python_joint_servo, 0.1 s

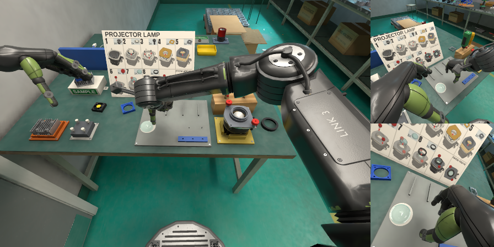R joints 96 -2 -109 83 61 -73 110, 520 103 94, 1 12 -99, 97 -23 -2, 39, tips 15 9 125, 15 83 126, 6 43 74, -10 40 65, -21 39 59. L joints 54 71 -27 100 111 -79 17, 440 293 287, -21 -54 -82, -93 36 1, 96, tips 15 12 123, 21 -106 124, 4 -106 125, -13 -107 122, -28 -104 102. Torso joints 399. Base. Head -1 51. Camera 99 2 555, 63 -1 -78, -2 -100 0
right.servo_j([1.682, -0.042, -1.904, 1.443, 1.064, -1.282, 1.919])
right.gripper.move(0.039)
right.move_thumb(0.015, 0.009, 0.125)
right.move_index(0.015, 0.083, 0.126)
right.move_middle(0.006, 0.043, 0.074)
right.move_ring(-0.010, 0.040, 0.065)
right.move_little(-0.021, 0.039, 0.059)
left.servo_j([0.941, 1.241, -0.470, 1.748, 1.938, -1.377, 0.294])
left.gripper.move(0.096)
left.move_thumb(0.015, 0.012, 0.123)
left.move_index(0.021, -0.106, 0.124)
left.move_middle(0.004, -0.106, 0.125)
left.move_ring(-0.013, -0.107, 0.122)
left.move_little(-0.028, -0.104, 0.102)
torso.move(0.399)
base.move(0.000, 0.000, 0.000)
head.move(-0.015, 0.887)

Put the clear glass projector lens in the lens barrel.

right.servo_j([1.529, -0.089, -1.822, 1.323, 0.912, -1.219, 1.753])
right.gripper.move(0.050)
right.move_thumb(0.015, 0.002, 0.124)
right.move_index(0.015, 0.092, 0.125)
right.move_middle(0.006, 0.043, 0.075)
right.move_ring(-0.010, 0.040, 0.066)
right.move_little(-0.021, 0.039, 0.060)
left.servo_j([0.928, 1.245, -0.469, 1.752, 1.939, -1.367, 0.289])
torso.move(0.403)
